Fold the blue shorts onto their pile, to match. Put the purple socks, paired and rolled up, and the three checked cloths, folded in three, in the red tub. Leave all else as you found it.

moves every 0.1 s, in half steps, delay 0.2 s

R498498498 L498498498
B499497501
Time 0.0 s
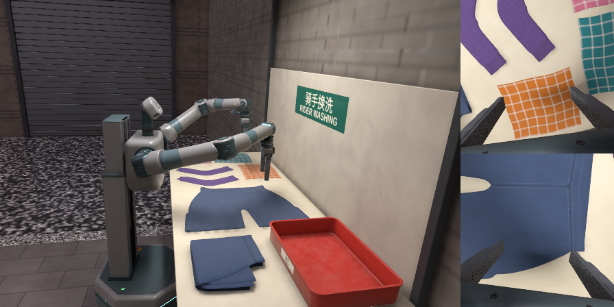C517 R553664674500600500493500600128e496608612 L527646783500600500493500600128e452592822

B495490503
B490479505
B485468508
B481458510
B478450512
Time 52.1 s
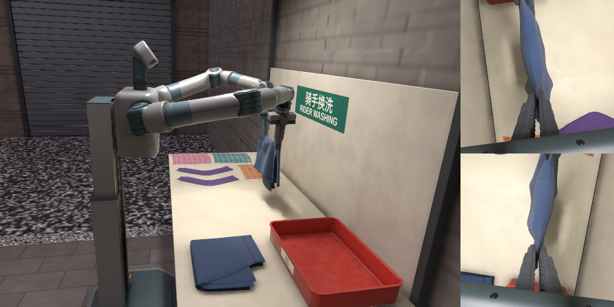C517 R561610631497599515597500523008e516545549 L551610677504599485402500478007e477534734

B492477500
B490469500
B488462500
B486455500
B484450500
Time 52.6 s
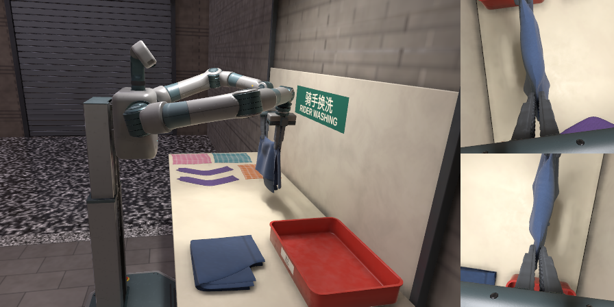C517 R559610617497599514597500523008e514544536 L549610664504599485402500478007e475534721

B482445500
B480440500
B479436500
B479434500
B478432499
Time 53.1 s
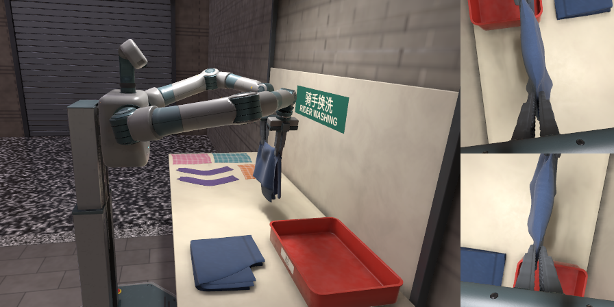C517 R555610587497599514597500523008e510544505 L545610633504599485403500478007e471534690

B477431499
B478431500
B479432500
B479434500
B479438500
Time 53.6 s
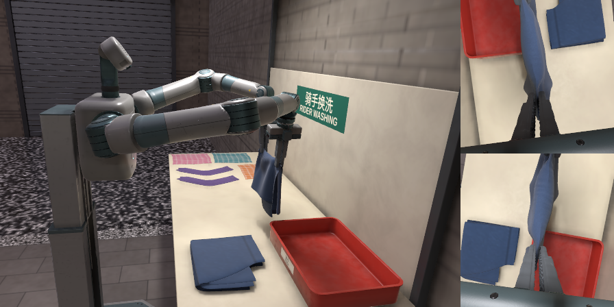C517 R551610548497599515597500523008e505545467 L540610594504599485402500478007e467534652

B481442500
B483446500
B484452500
B486458500
B489465500
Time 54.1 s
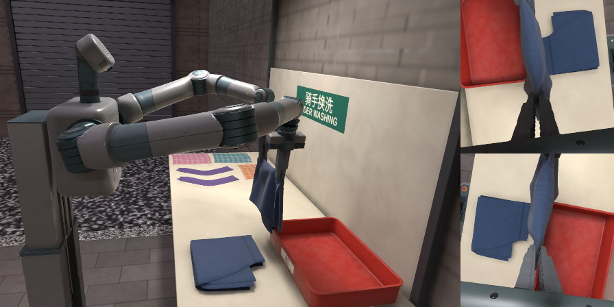C517 R547610518497599515597500523008e501545436 L537610565504599485402500478007e463535620

B491472500
B493480500
B496488500
hold
hold
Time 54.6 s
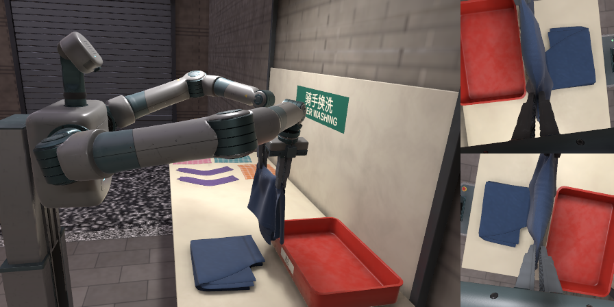C517 R545610502497599515597500523008e500545422 L535610548504599485402500478007e461535606

hold
hold
hold
hold
hold
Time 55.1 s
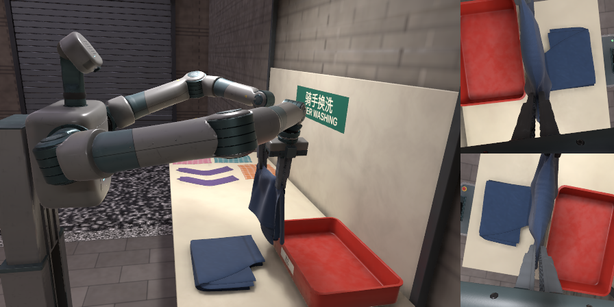C517 R545610503497599514597500523008e500545421 L535610550504599485402500478007e461534606

hold
hold
hold
hold
hold
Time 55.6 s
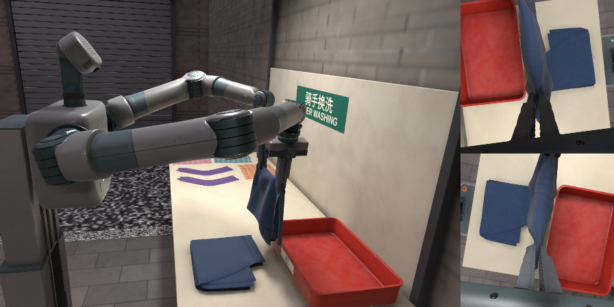C517 R545610502497599515597500523008e500545421 L535610549504599485402500478007e461535606

hold
hold
hold
hold
hold
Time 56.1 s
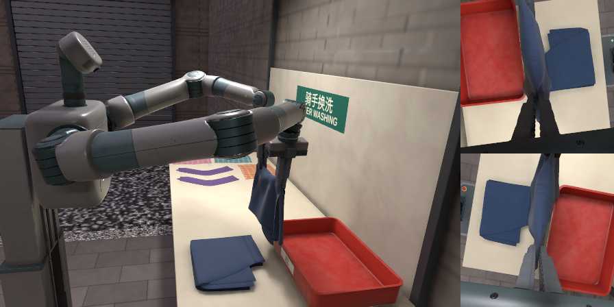C517 R545610502497599515597500523008e500545421 L535610549504599485402500478007e461534606

hold
hold
hold
hold
hold
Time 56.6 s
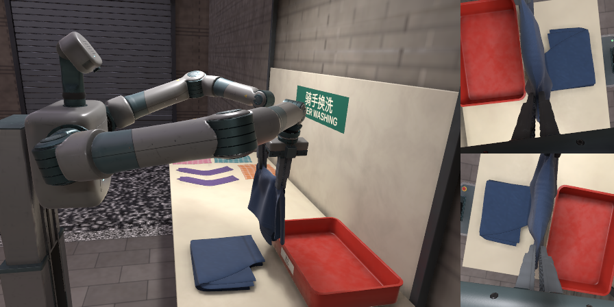C517 R545610502497599515597500523008e500545421 L535610549504599485402500478007e461534606

hold
hold
hold
hold
hold
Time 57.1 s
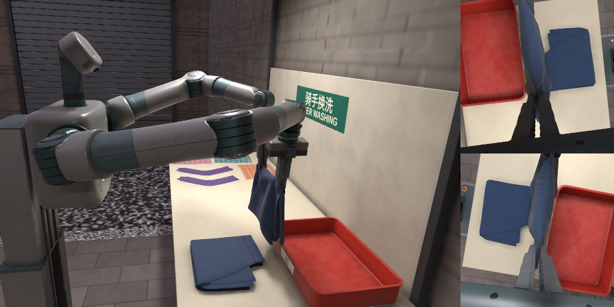C517 R545610502497599515597500523008e500545421 L535610549504599485402500478007e461534606

R498510498 L498510498
R500526498 L498526498
R500548496 L498548496
R502562494 L500564496
R500572494 L500574496
